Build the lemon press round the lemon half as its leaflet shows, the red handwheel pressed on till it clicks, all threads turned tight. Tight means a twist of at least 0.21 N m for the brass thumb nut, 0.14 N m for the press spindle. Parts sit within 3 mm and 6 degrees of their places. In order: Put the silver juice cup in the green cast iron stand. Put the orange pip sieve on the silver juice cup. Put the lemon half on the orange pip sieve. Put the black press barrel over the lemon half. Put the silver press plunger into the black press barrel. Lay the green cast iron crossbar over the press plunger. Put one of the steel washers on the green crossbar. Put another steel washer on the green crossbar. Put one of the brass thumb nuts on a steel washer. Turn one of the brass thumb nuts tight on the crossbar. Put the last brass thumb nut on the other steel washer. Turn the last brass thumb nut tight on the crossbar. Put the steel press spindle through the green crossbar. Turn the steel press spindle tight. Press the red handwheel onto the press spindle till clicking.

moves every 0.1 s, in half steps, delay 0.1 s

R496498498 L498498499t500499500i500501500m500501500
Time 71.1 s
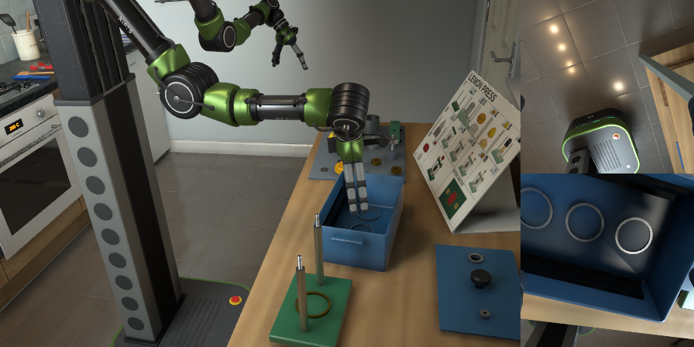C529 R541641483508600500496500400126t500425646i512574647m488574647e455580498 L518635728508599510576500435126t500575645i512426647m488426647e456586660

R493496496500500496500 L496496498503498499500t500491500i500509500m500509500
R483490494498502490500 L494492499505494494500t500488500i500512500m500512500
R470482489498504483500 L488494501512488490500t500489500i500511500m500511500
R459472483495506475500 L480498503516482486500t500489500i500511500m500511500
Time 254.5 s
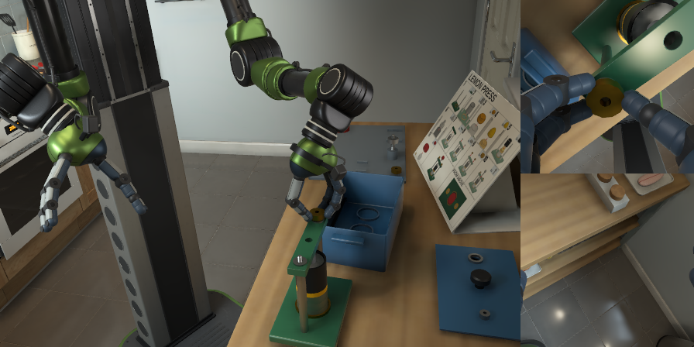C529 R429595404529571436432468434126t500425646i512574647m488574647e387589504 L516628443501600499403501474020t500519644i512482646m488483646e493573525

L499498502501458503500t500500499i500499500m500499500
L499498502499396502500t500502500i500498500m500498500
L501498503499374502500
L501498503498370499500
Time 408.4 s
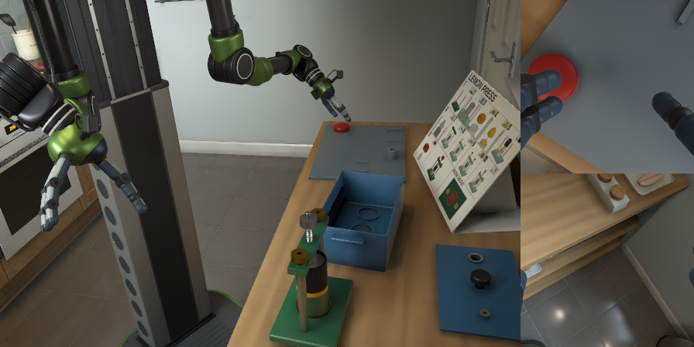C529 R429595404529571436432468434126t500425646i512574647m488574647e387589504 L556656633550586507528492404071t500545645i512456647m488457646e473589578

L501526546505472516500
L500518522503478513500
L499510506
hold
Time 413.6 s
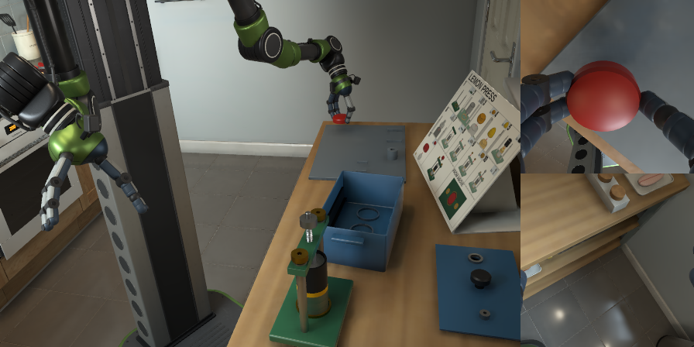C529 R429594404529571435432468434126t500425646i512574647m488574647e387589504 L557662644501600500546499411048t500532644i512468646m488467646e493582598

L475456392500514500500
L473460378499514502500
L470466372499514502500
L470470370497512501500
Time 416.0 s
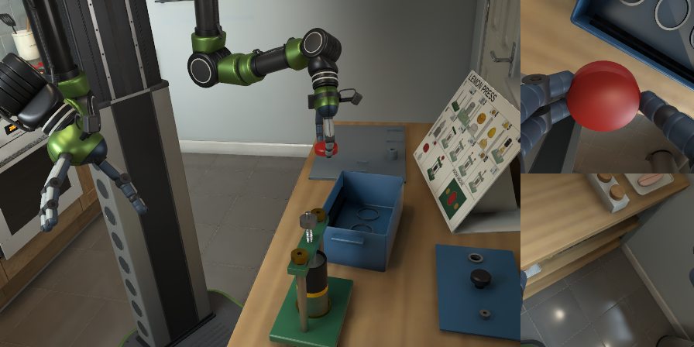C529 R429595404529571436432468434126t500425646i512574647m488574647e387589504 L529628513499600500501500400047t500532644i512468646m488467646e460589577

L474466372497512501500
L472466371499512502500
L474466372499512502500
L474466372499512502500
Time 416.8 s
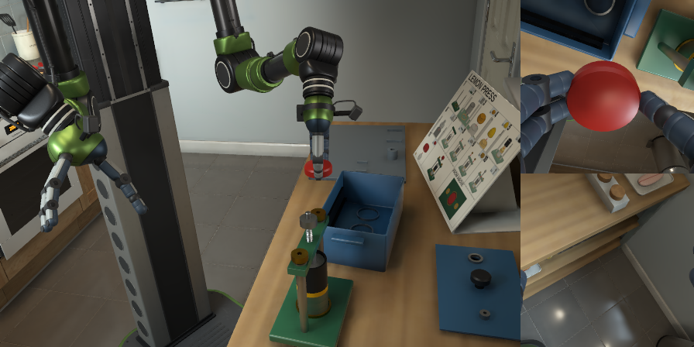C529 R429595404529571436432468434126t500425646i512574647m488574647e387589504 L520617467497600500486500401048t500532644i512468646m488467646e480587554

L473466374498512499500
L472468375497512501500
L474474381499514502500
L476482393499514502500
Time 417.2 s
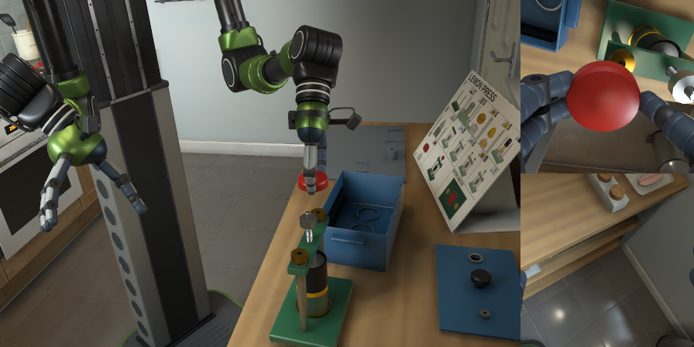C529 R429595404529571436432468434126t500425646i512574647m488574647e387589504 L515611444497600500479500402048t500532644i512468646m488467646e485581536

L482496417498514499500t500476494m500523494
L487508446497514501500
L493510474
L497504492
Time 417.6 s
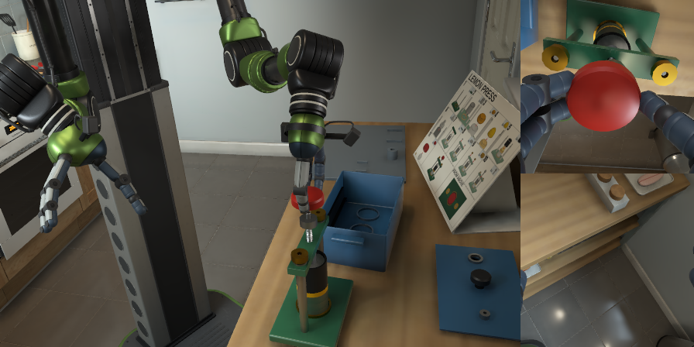C529 R429595404529571436432468434126t500425646i512574647m488574647e387589504 L511610428497600501470500405048t500532645i512468646m488467646e487574523

hold
hold
hold
hold
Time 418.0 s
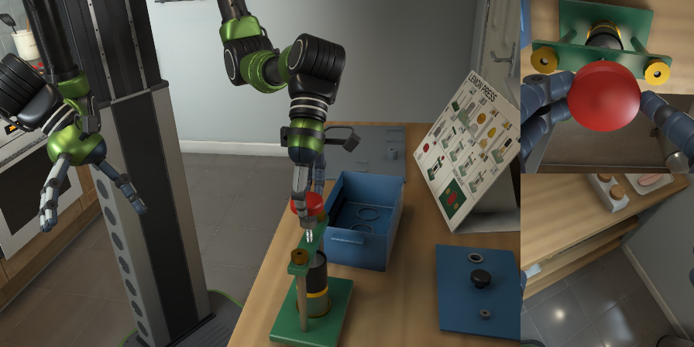C529 R429595404529571436432468434126t500425646i512574647m488574647e387589504 L511611426496600500468499405048t500532645i512468646m488467646e488573522

hold
L500498504
hold
hold
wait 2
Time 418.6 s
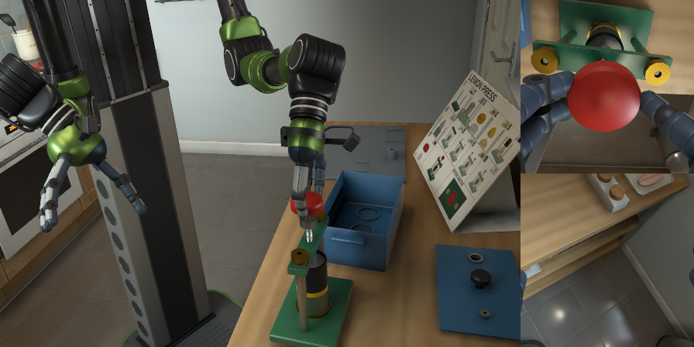C529 R429595404529571436432468434126t500425646i512574647m488574647e387589504 L511611426496600500468499405048t500532645i512468646m488467646e488573522

L502506505498500499500
L501514507
L501518507
L500518504498500499500
L501516503
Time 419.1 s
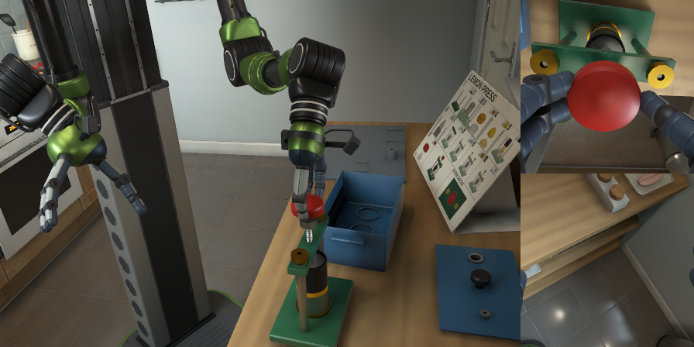C529 R429595404529571436432468434126t500425646i512574647m488574647e387589504 L511613427497600500468499405048t500532645i512468646m488467646e487574523

L499514502
L499510502
hold
hold
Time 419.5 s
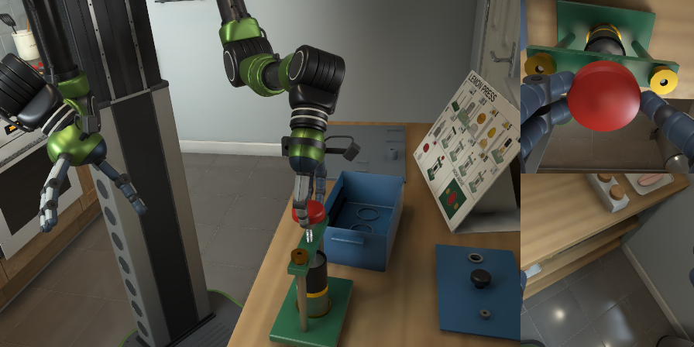C529 R429595404529571436432468434126t500425646i512574647m488574647e387589504 L511616427497600499468498405048t500532645i512468646m488467646e487574524

hold
L500504504t500473492i500522494m500524494
L500510504t500472491i500523493m500525493
L500514504t500471491i500524493
L498516504t500471490
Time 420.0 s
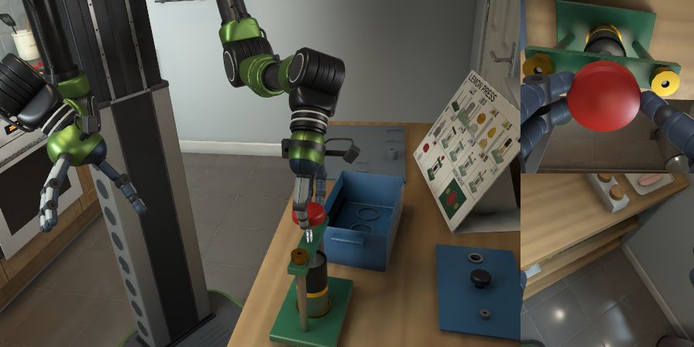C529 R429595404529571436432468434126t500425646i512574647m488574647e387589504 L511617427497600499468498405047t500532645i512469646m488467646e487574524

L499518502
L499522502
hold
L500524504
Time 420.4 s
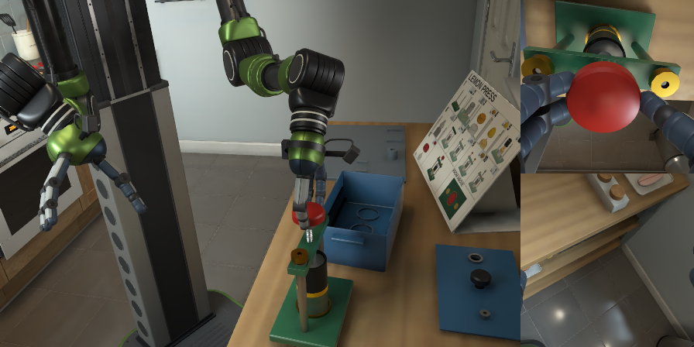C529 R429595404529571436432468434126t500425646i512574647m488574647e387589504 L511617427497600498468498405047t500532644i512468646m488467646e487574523

hold
hold
L500514504
L500506504
L500500504
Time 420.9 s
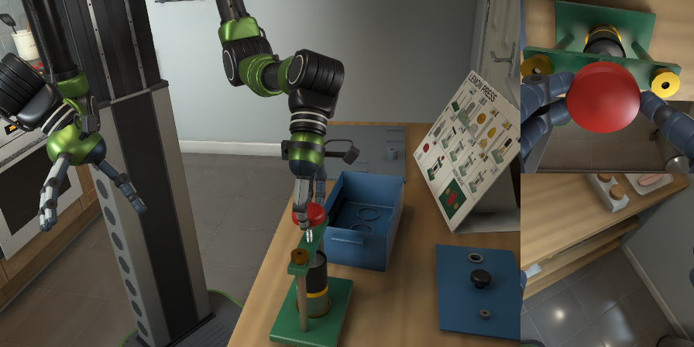C529 R429595404529571436432468434126t500425646i512574647m488574647e387589504 L511617427498600499468498405047t500532644i512468646m488467646e487574523

L500494504
L500492504
hold
L500492504
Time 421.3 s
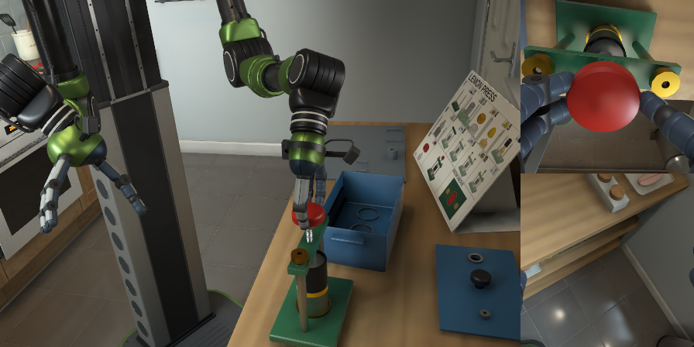C529 R429595404529571436432468434126t500425646i512574647m488574647e387589504 L511617427497600499468498405047t500532644i512468646m488467646e487574524

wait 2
L500496504
L500500504t500477493i500518496m500519496
Lt500492498i500506499m500506499
Lt500501500i500499500m500499500
Lt500502500i500498500m500498500
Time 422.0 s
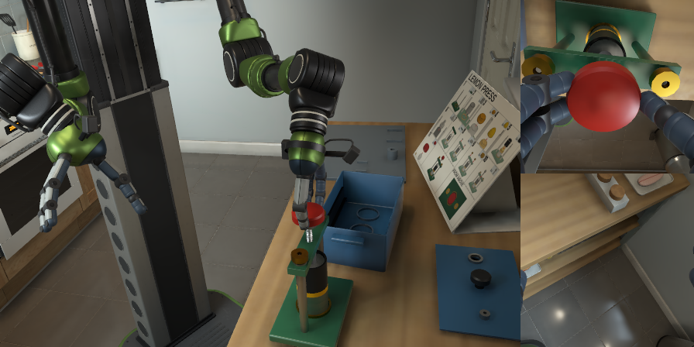C529 R429595404529571436432468434126t500425646i512574647m488574647e387589504 L511617427497600499468498405049t500533644i512468646m488466646e487574524

Lt500502500i500497500m500497500
Lt500503500i500496500m500496500
Lt500506500i500494500m500494500
Lm500496500
Lt500504501
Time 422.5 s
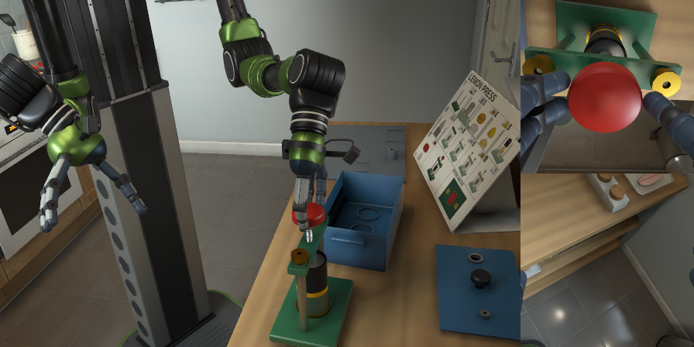C529 R429595404529571436432468434126t500425646i512574647m488574647e387589504 L511617427497600499468498405060t500539645i512462646m488461646e487574524

L499498502
hold
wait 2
L499482502
L498464504
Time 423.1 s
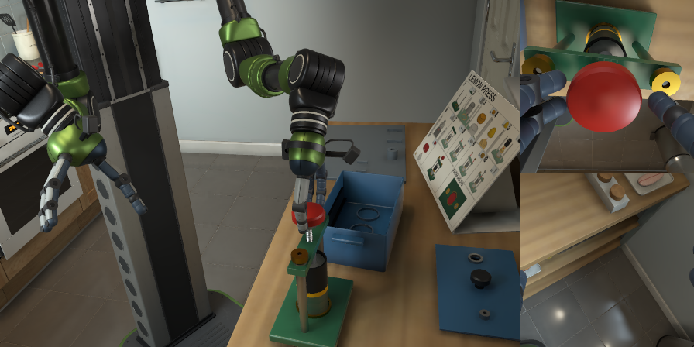C529 R429595404529571436432468434126t500425646i512574647m488574647e387589504 L511616427497600499468498405064t500541646i512460646m488460646e487574524

L499444506496500495500
L496440512491500491500
L491456527483500485500
L483478545475498478500
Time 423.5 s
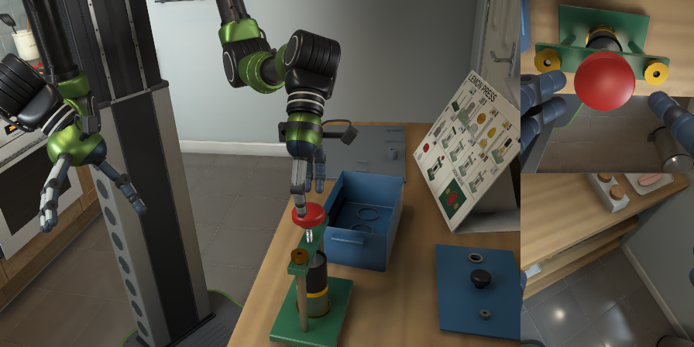C529 R429595404529571436432468434126t500425646i512574647m488574647e387589504 L511608427501600495468496405064t500541646i512460646m488460646e487575524

L479494561469498477500
L477498571465496477500
L477496578463496481500
L476492582461494484500
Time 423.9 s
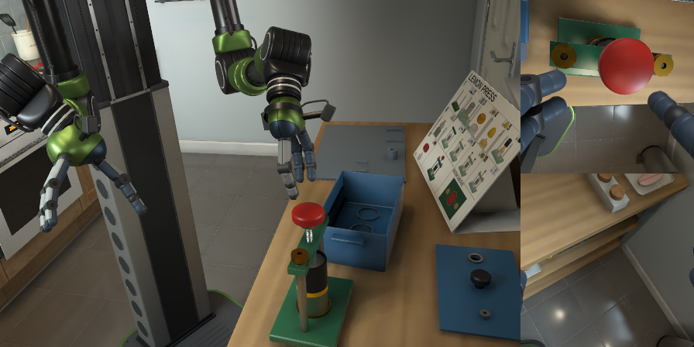C529 R429595404529571436432468434126t500425646i512574647m488574647e387589504 L508606437514596477468482407064t500541646i512460646m488460646e479584540

L477490578461494489500
L478492574458494494500
L481492567458494499500
L482494561457494500500
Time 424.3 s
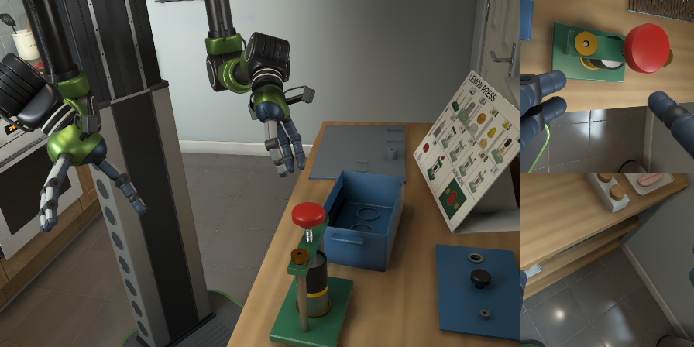C529 R429595404529571436432468434126t500425646i512574647m488574647e387589504 L504605450521587455470462413064t500541646i512460646m488460646e471589565

L486492553461494502500
L487492547464494504500
L491492536471496503500
L493494526480496503500
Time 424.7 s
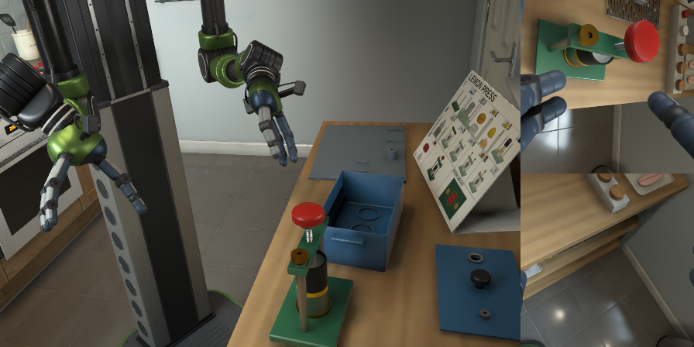C529 R429595404529571436432468434126t500425646i512574647m488574647e387589504 L502603458521574437473442423064t500541646i512460646m488460646e463589584

L496494516488498501500
hold
hold
hold
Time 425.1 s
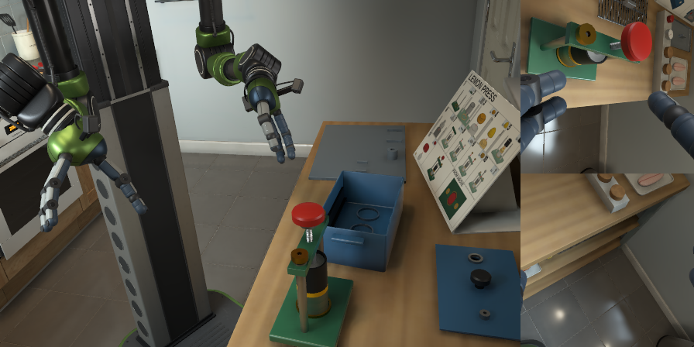C529 R429595404529571436432468434126t500425646i512574647m488574647e387589504 L501602461521570432475436427064t500541646i512460646m488460646e460587590

hold
L499500502
hold
hold
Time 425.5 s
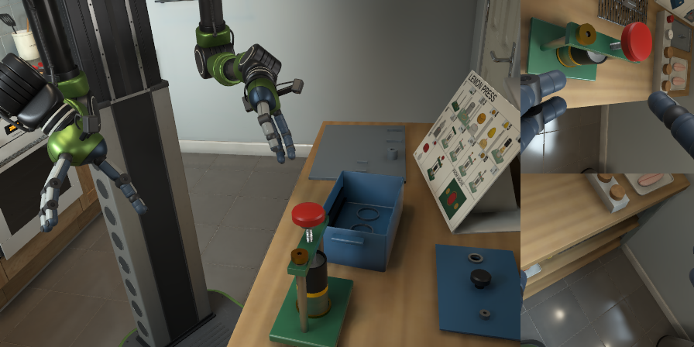C529 R429595404529571436432468434126t500425646i512574647m488574647e387589504 L501602461521570432475437427064t500541646i512460646m488460646e460587590

hold
hold
hold
hold
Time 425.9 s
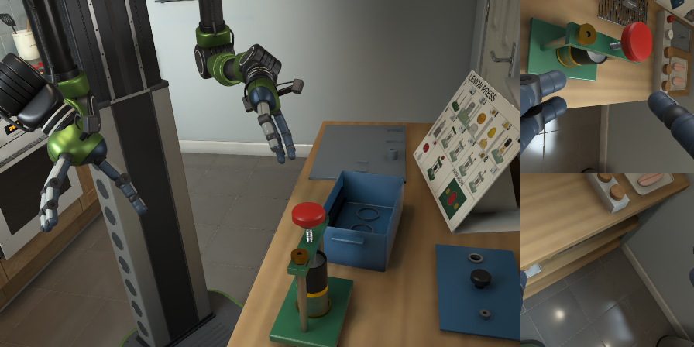C529 R429595404529571436432468434126t500425646i512574647m488574647e387589504 L501602461521570432475437427064t500541646i512460646m488460646e460588590

done
